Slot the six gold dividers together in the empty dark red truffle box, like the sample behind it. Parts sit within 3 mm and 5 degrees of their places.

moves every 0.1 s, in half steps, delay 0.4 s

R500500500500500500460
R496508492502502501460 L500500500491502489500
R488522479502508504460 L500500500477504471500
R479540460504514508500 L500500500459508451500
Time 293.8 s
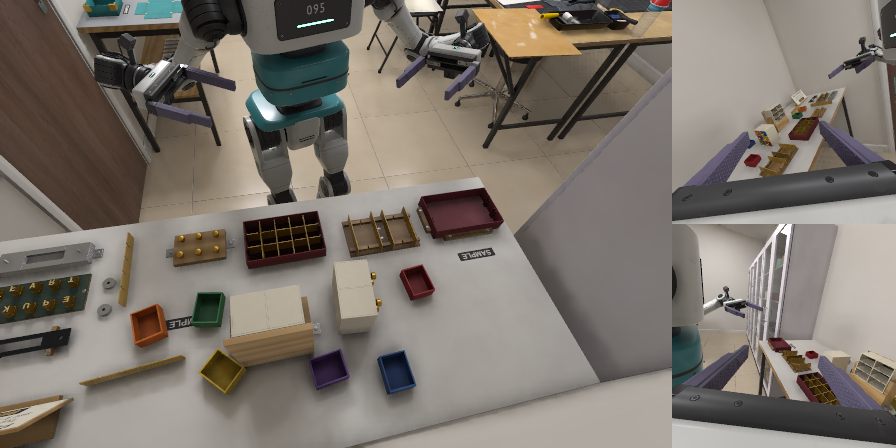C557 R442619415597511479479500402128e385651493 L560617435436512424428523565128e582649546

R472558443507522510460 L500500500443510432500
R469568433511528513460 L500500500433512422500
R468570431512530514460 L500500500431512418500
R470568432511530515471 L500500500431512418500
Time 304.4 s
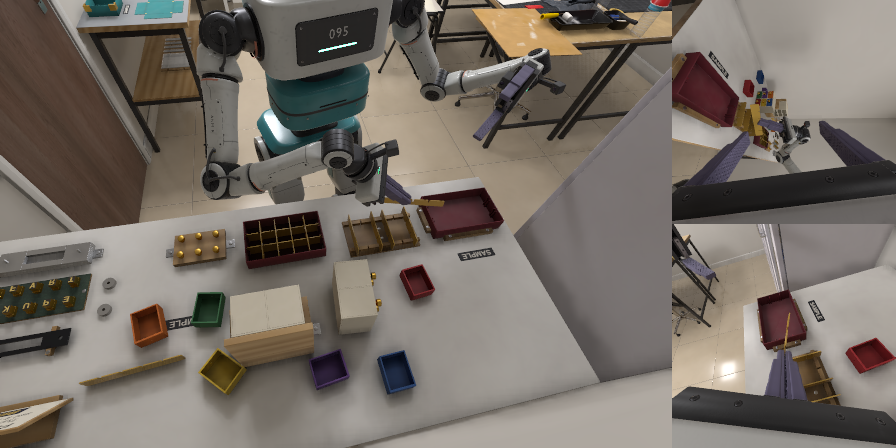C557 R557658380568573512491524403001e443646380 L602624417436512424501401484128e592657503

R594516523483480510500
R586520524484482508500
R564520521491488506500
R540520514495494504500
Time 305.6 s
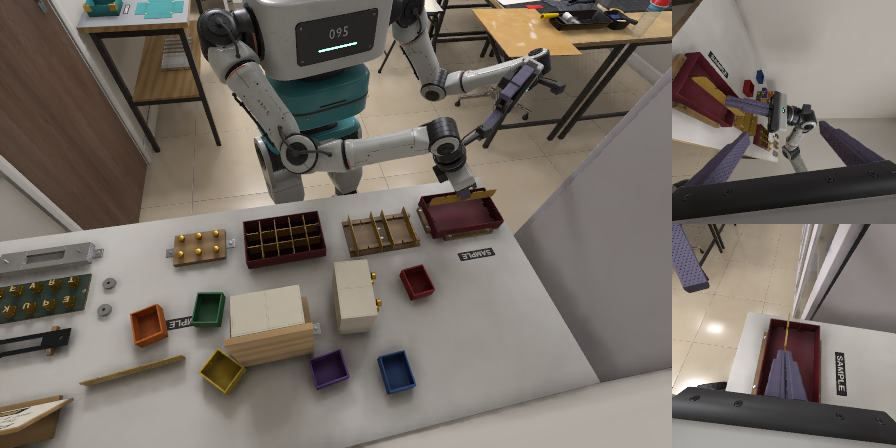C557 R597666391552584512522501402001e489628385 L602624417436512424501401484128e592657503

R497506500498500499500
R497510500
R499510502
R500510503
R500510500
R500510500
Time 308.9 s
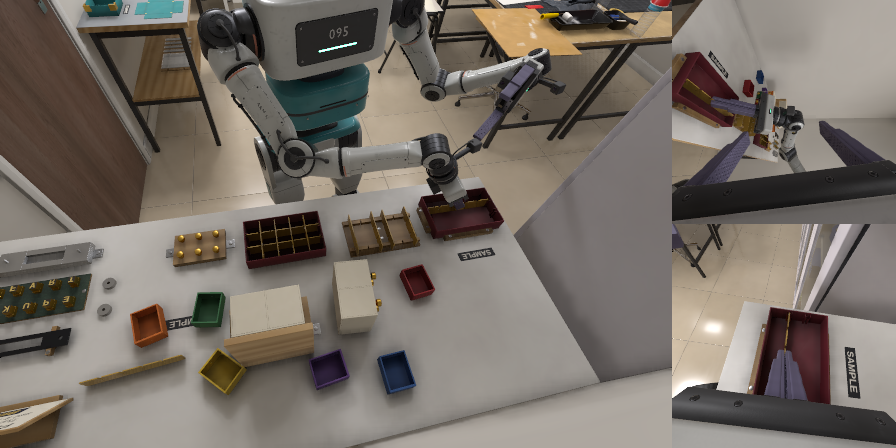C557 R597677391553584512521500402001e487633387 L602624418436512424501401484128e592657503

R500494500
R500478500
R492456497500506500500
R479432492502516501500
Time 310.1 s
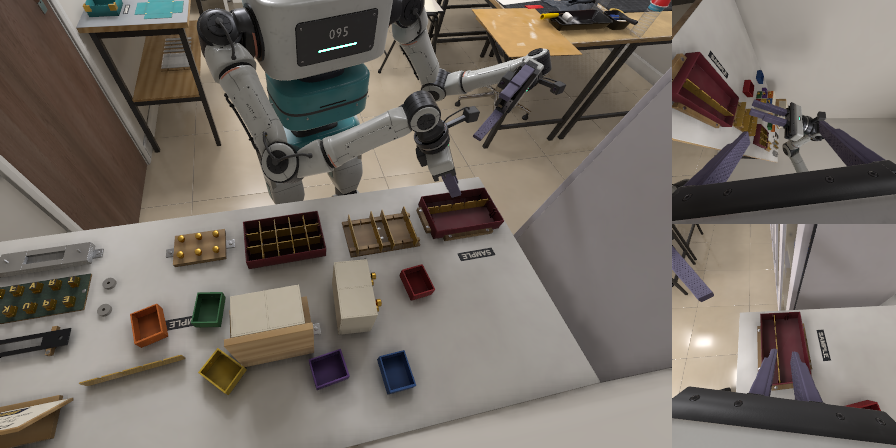C557 R582652385554584499496502400026e480629379 L602624418436512424501401484128e592657503

R411468456503538502500e433458457
R411472456502538504500e428440453
R414476456502536504500e426436459
R417478455502536501500e428440470
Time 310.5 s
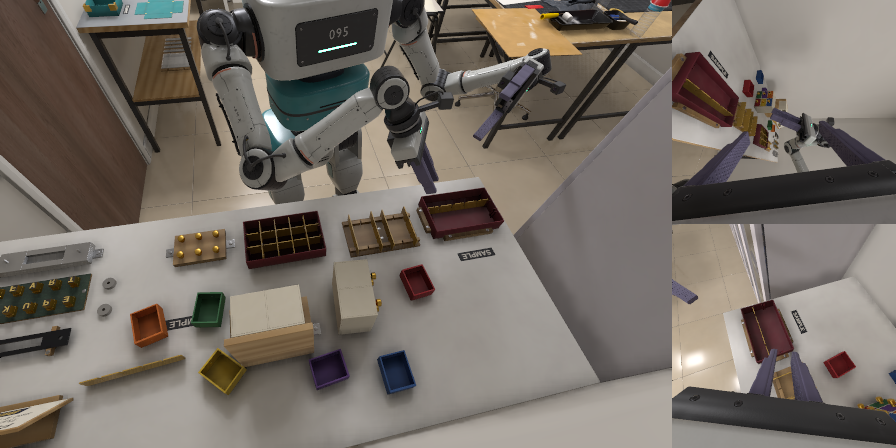C557 R565642377552584488472504404026e470628373 L602624418436512424501401484128e592657503

R415482457502538501500e431450480
R415484457503538502500e432450486
R417486455503536502500e428450490
R419490455502536501500e435454498
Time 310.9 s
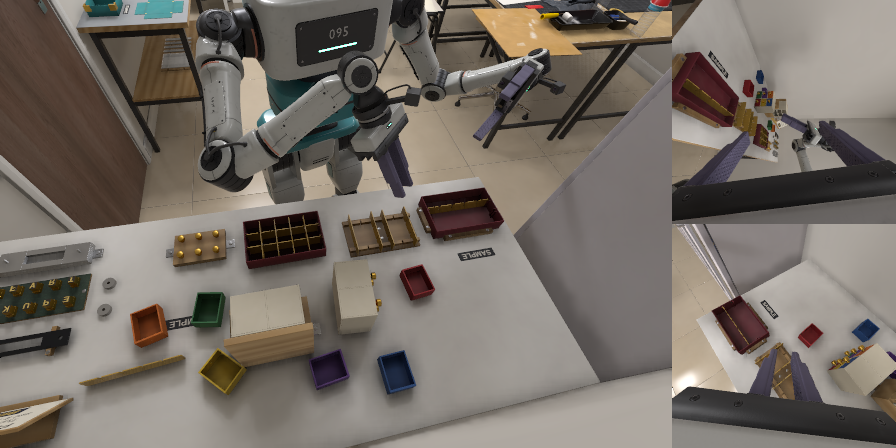C557 R544634366545585473443505418026e454617363 L602624418436512424501401484128e592657503

R420490457502538501500e437462502
R420492457502538501500e439464506
R421496456502536501500e444478509
R421496456502536501500e450490511
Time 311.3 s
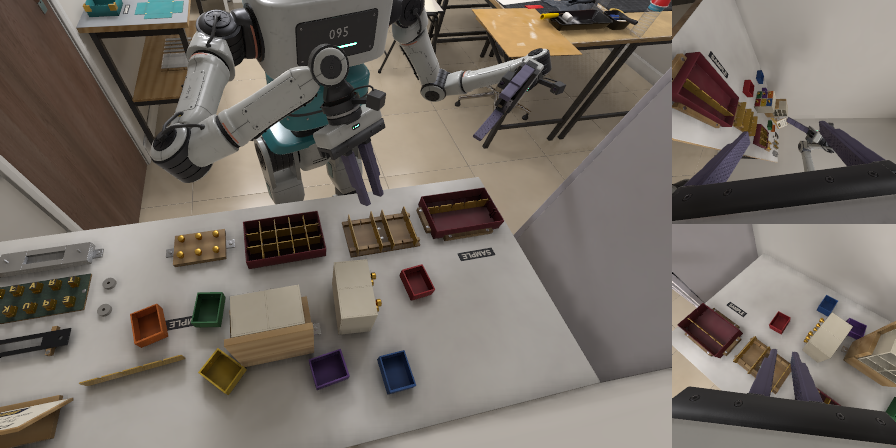C557 R527631358537586464425506435026e438606360 L602624418436512424501401484128e592657503

R421496456500538500500e456494513
R421498456498538499500e451482517
R421502456498536499500e444482519
R421504456498536499500e453488521
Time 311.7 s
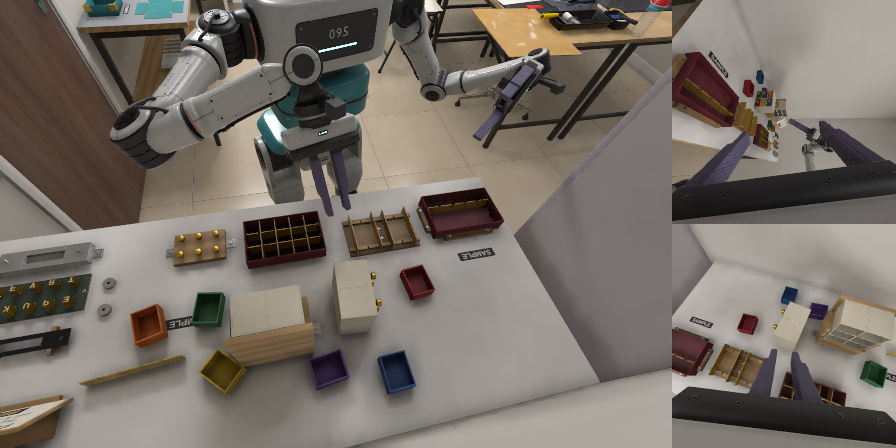C557 R507629347524586455408506462026e424599361 L602624418436512424501401484128e592657503

R424504455497536498500
R424504455497536498500
R423510457497538498500
R424510455497538498500
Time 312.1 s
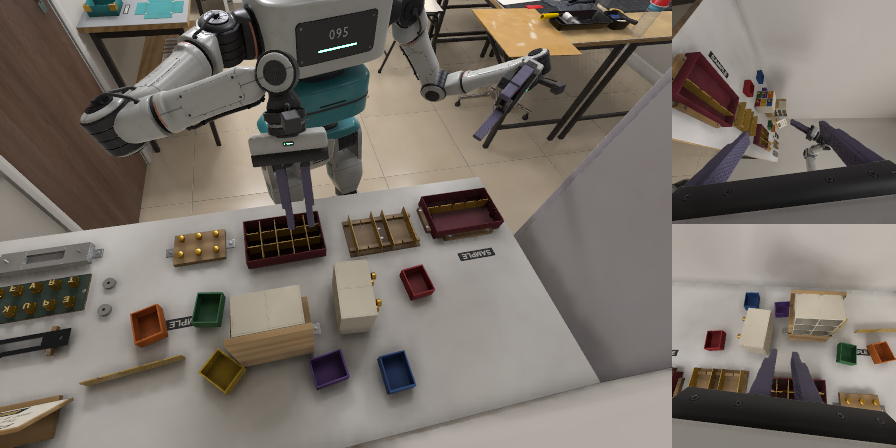C557 R489630337512586450401507490026e412596365 L602624418436512424501401484128e593657503

R422512454497536498500
R422512454497536498500
R422516451498538496500
R422518451498538496500
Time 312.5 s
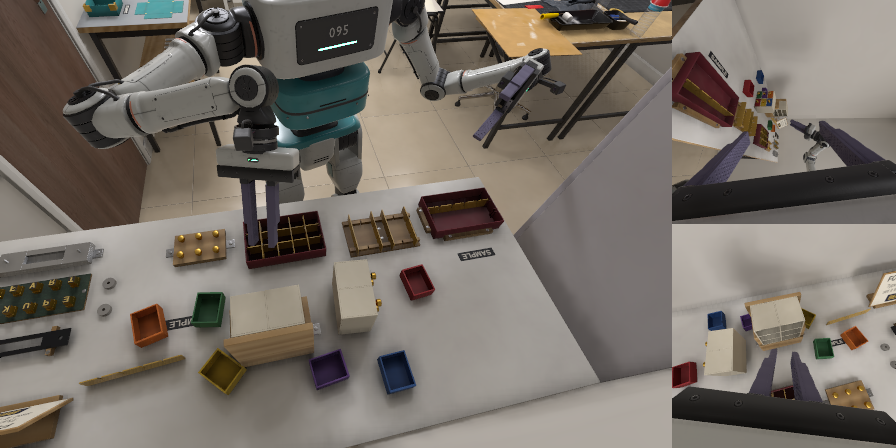C557 R472631327499584446402510518026e403596370 L602624418436512424501401484128e592657503

R423522452497536498500
R422524451497536498500
R422528451498536496500
R421530449498536496500
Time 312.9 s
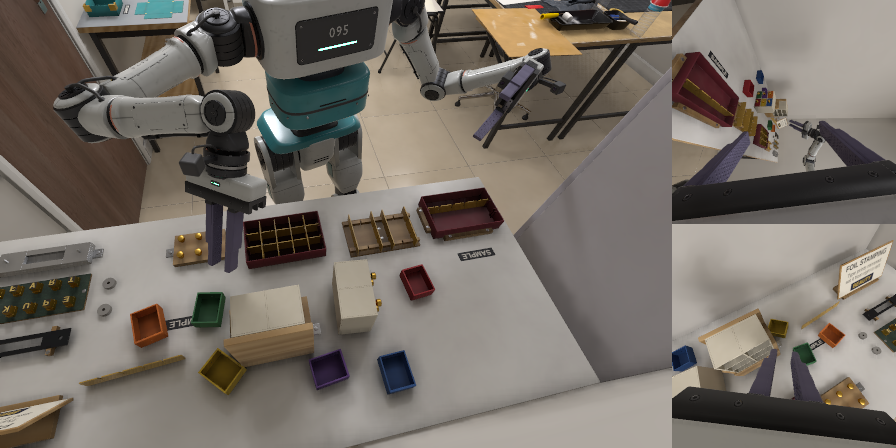C557 R455634317486584448412513545026e396597374 L602624418436512424501401484128e592657503

R422536447497536498500
R424542445497536498500
R425548444498536496500
R429552444498534496500e517508487
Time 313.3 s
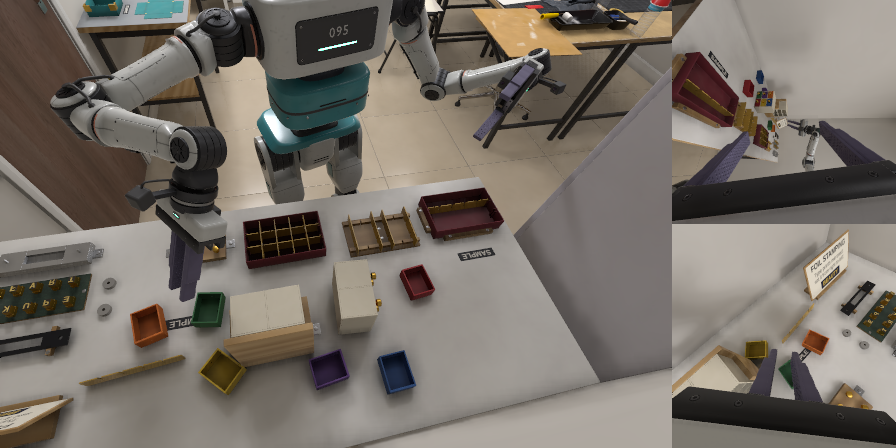C557 R437640306474584452428516567026e393598377 L602624418436512424501401484128e592657503

R435558446498532496500
R446564449495530497500
R456566459497524498500
R475556473498516499500
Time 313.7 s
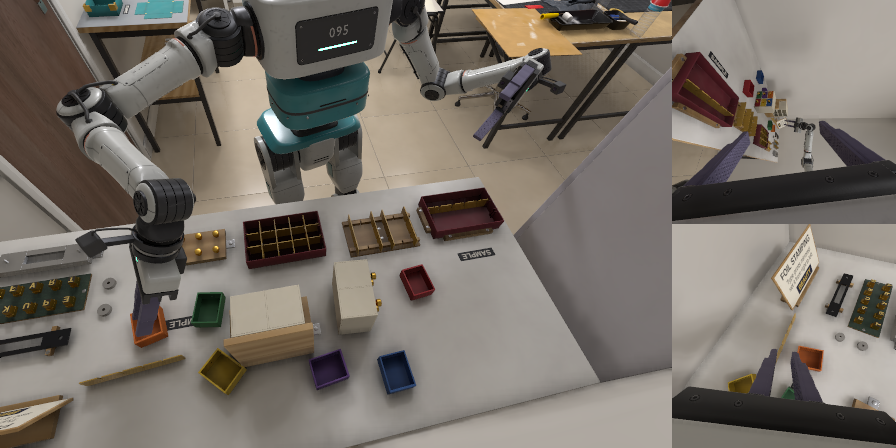C557 R420650293464584460450518585026e394601376 L602624418436512424501401484128e592657503

R492538484498508499500
R501520491
R503510495
hold
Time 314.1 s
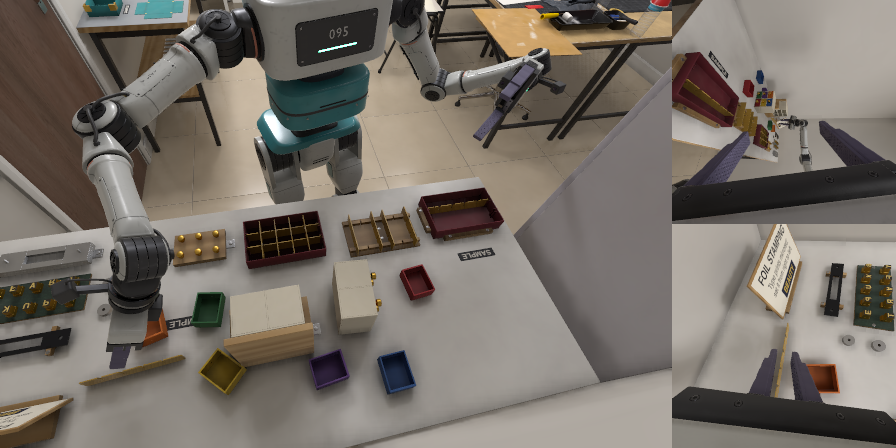C557 R408664284458585468470520593026e400604372 L602624417436512424500401484128e592657503

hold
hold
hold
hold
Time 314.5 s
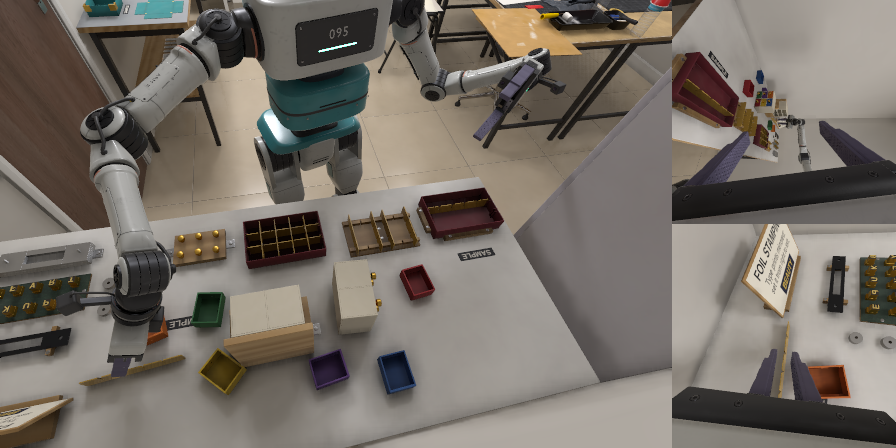C557 R408668282457585468472521594026e403606371 L602624418436512424500401484128e592657503

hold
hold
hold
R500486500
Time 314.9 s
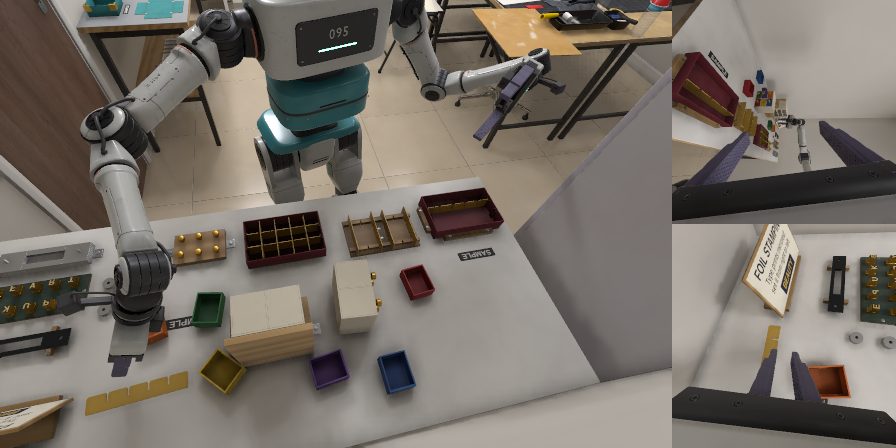C557 R408668282458585468472521594026e403606371 L602624418436512424501401484128e592657503

R500468500
R500450500
R500440500
R502448501
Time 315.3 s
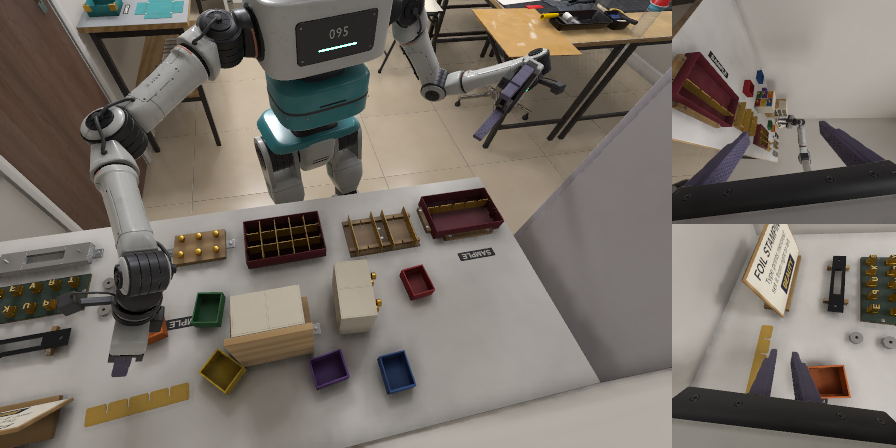C557 R408668282458585468471521594026e403606371 L602624417436512424501401484128e592657503

R500464500
R500482500
hold
R500500500
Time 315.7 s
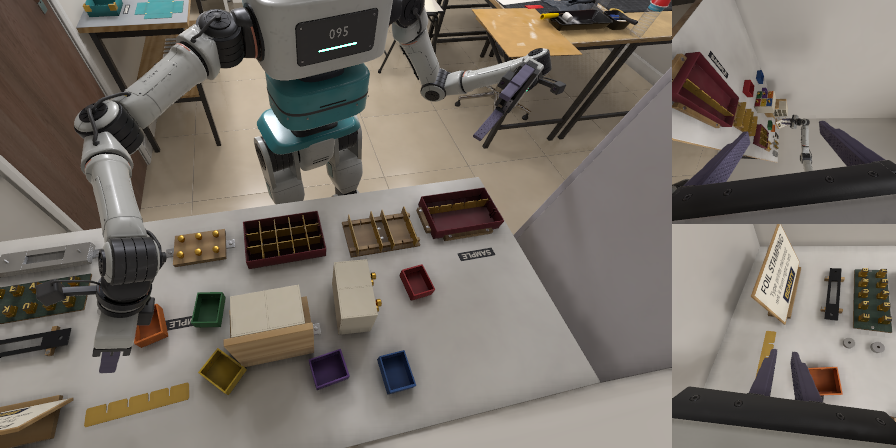C557 R408657282458585468471521593026e403603371 L602624418436512424501401484128e592657503

hold
B501500501
B510500505
B525500512
B538501519
B542501521
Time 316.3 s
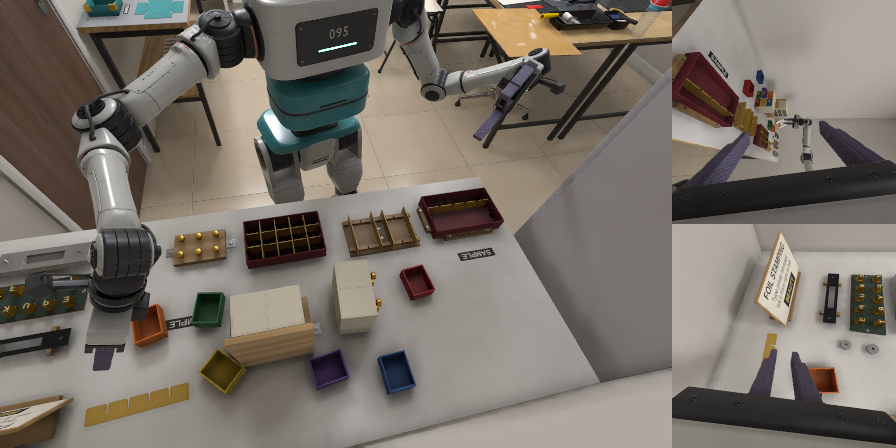C557 R408653282458585468471521594026e403602371 L602624418436512424501401484128e592657503

B536501518
B521500511
hold
hold
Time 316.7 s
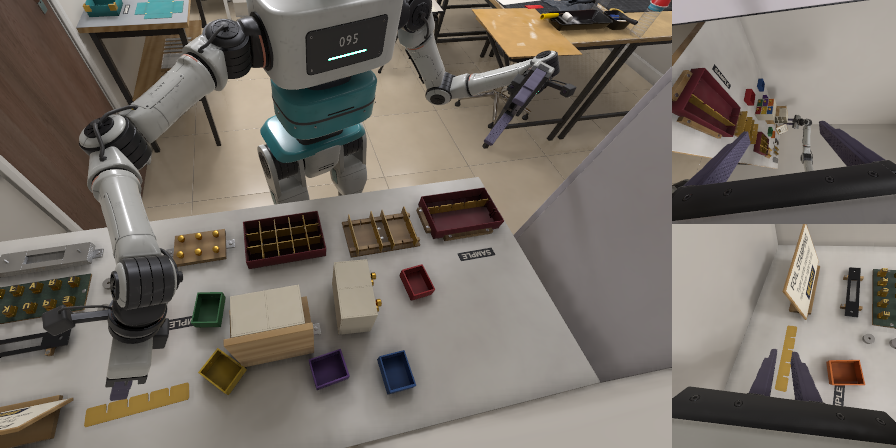C557 R422653268459585466467521592026e411602359 L610624412439512421501401484128e596657498

hold
hold
hold
hold
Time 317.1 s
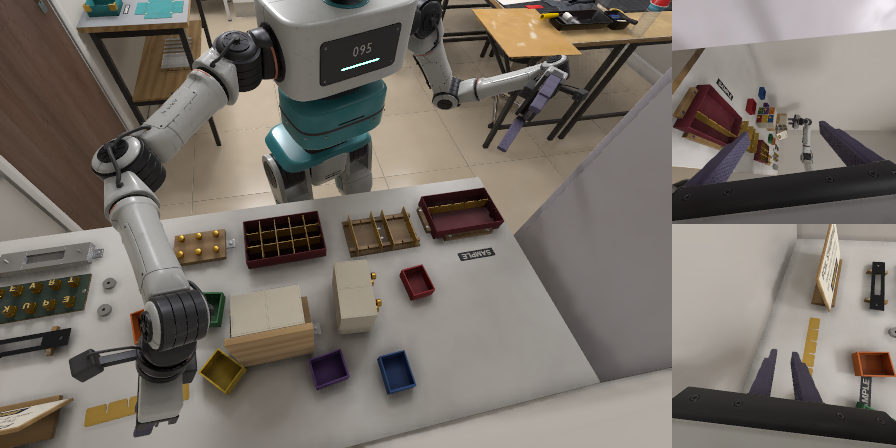C557 R432653259460585465465521591026e421602347 L616624408441512420502401484128e600657493

hold
R501514508511498488518
R502530518521496478500
R497546528524494473500
R496560534524494473500
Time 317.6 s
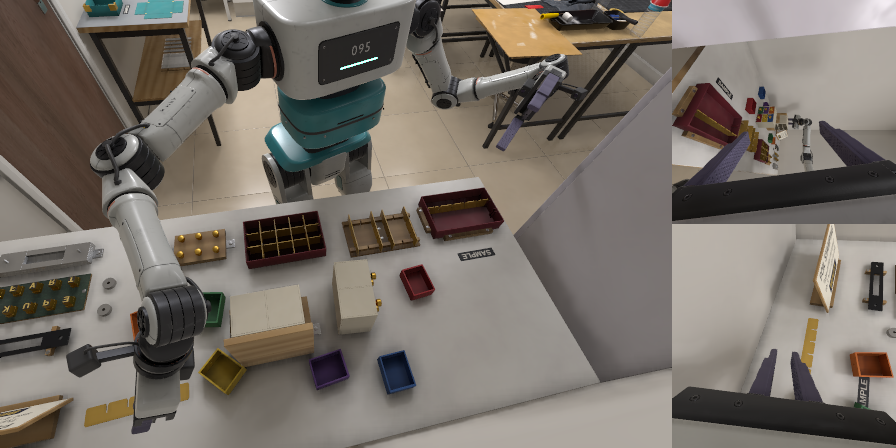C557 R431653260460585465465521591026e420602348 L615624408441512420502401484128e600657493

R495564538526496474500
R498560538526494474500
R500548532524494473500
R501532523523490475500
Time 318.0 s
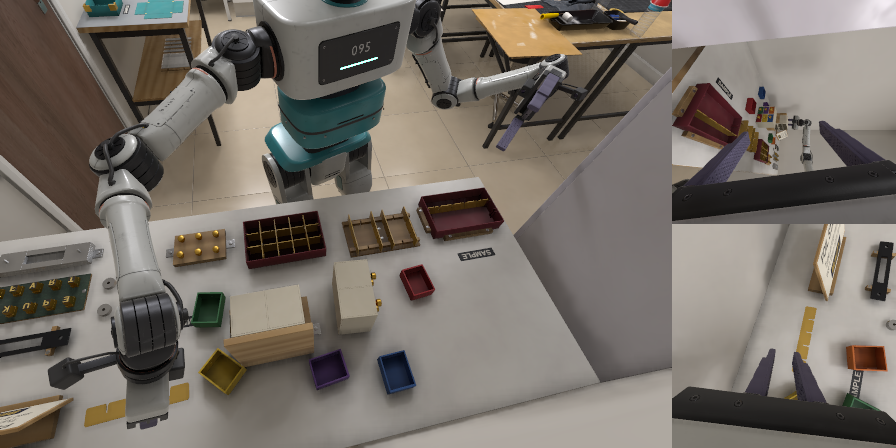C557 R431659263473593476465514593043e419602348 L615624408441512420502401484128e600657493

R501516513515464486500
R502504504505436496500
R499500502500412500500
R500500500500398500500
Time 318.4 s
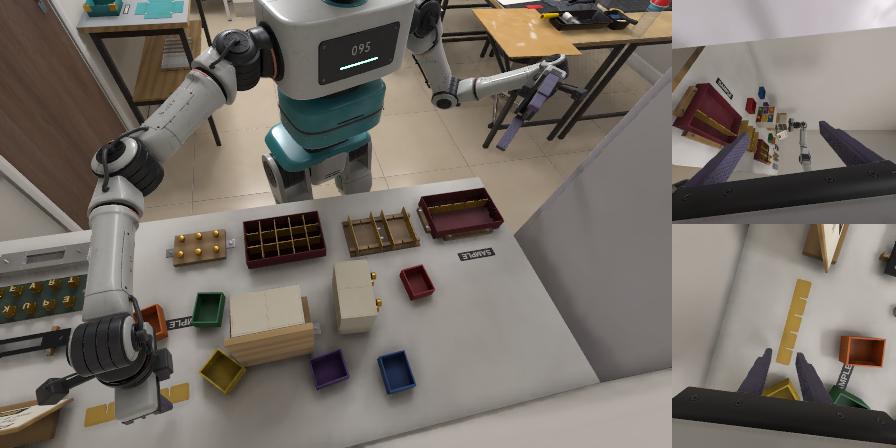C557 R430672271493600494463503593044e418605349 L615624408441512420502401484128e600657493

R498500499499394502500
R500500500499392502500
R499500502500392500500
R498498499500392500500
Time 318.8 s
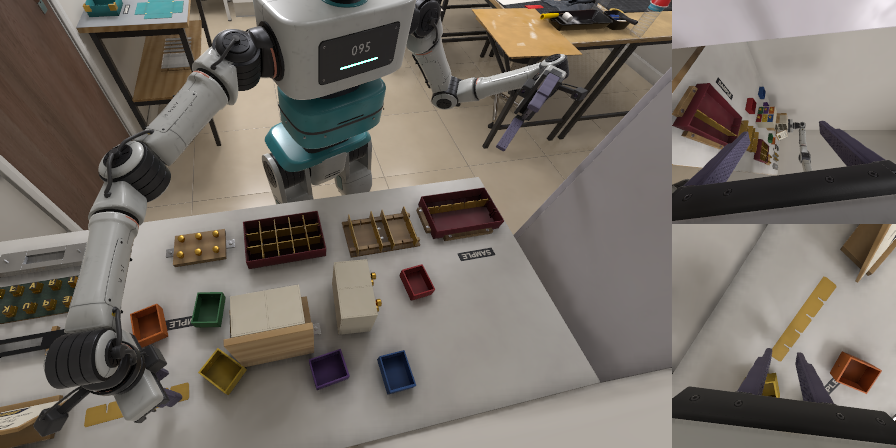C557 R431674273501600500426500568044e421605347 L615624408441512420502401484128e600657493

R500498497500392500500
R500500500500392500500
R502502501500392500500
R500500500500392500500
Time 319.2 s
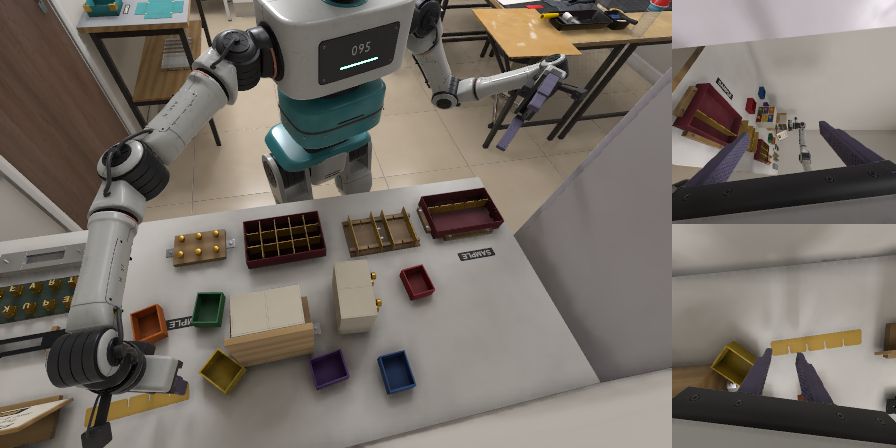C557 R431674273500600500400500492044e421605348 L615624408441512420502401484128e600657493

R500500500500392500500
R500500500500396500500
R500500500500410500500
R500500500500432500500
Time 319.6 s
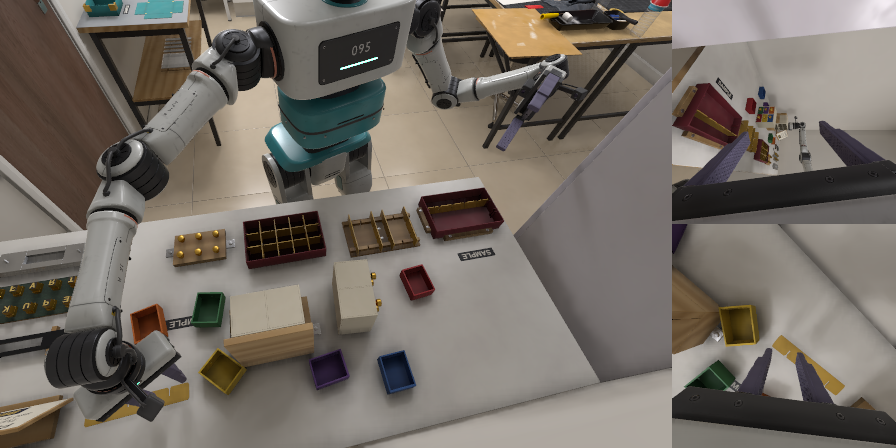C557 R430674273500600500438500421044e421605348 L615624408441512420502401484128e600657493

R500500500500462500500
hold
hold
hold
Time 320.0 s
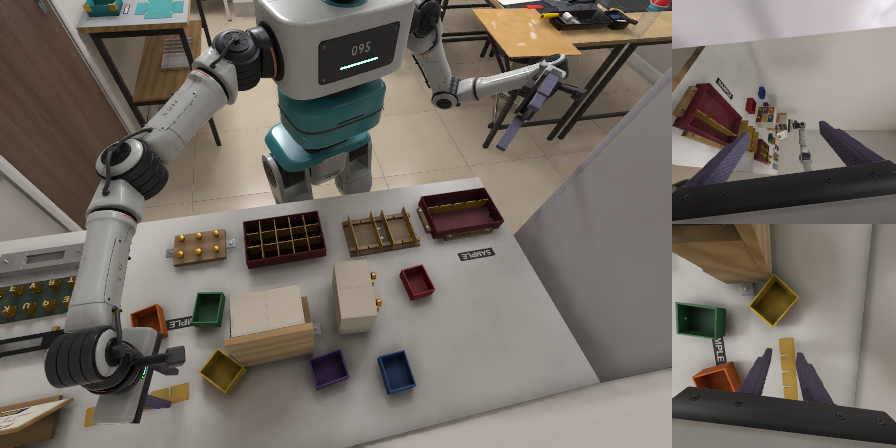C557 R431674273500600500510500401044e421604348 L615624408441512420502401484128e600657493

R501502498
R502506497500500500500
R501510496500498500500
R501512496
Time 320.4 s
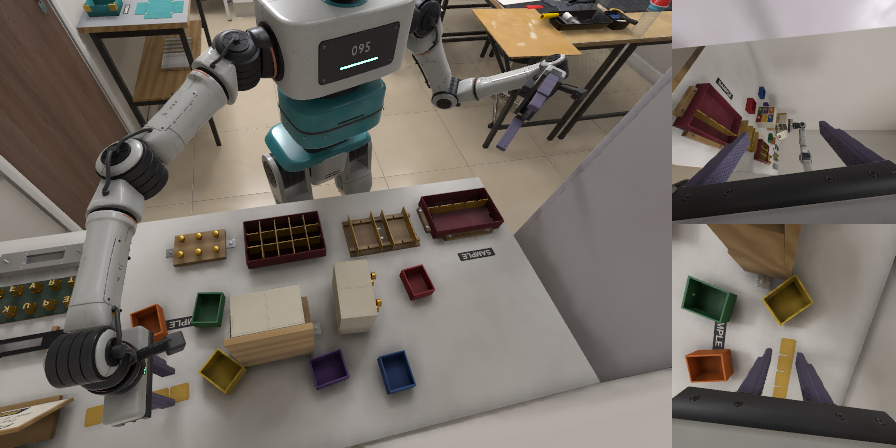C557 R431674273500600500527500404044e421604348 L615624408441512420502401484128e600657493

R502510497502498501500
R502510497
R501510496
R500510497
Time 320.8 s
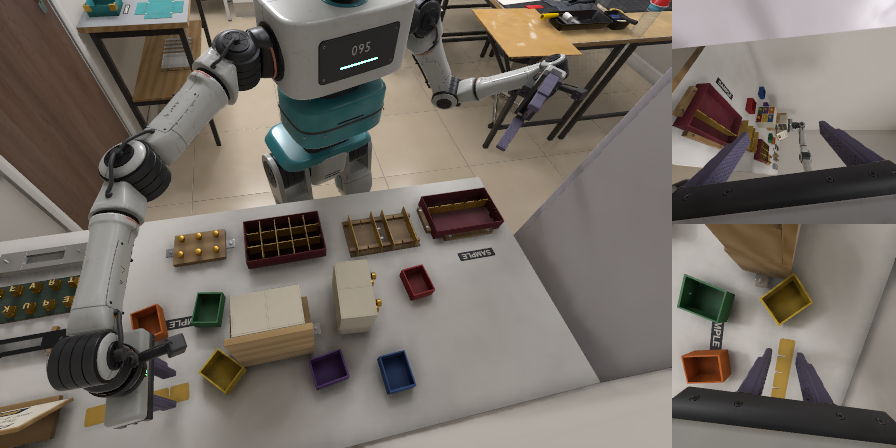C557 R431676272500600500528500404044e422605347 L615624408441512420502401484128e600657493

R501510498
R500512500
R500512500
R500510500
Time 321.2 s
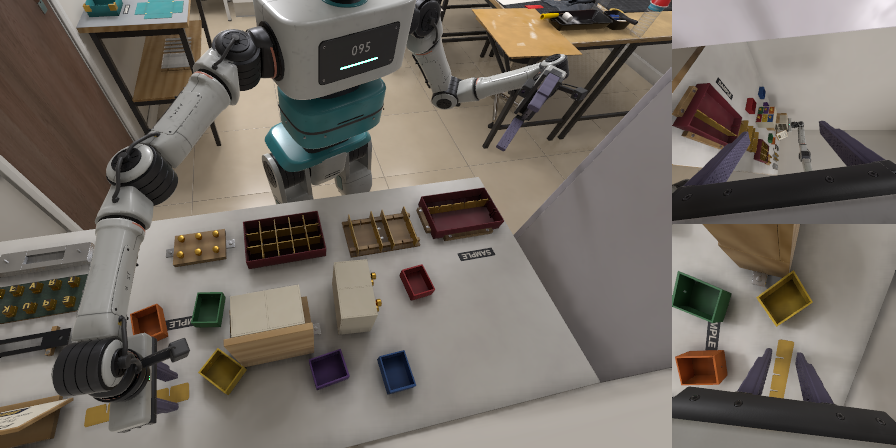C557 R431678271500600501528501404044e425605346 L615624408441512420502401484128e600657493

R500510500
R500510500
R500510500
R500512500
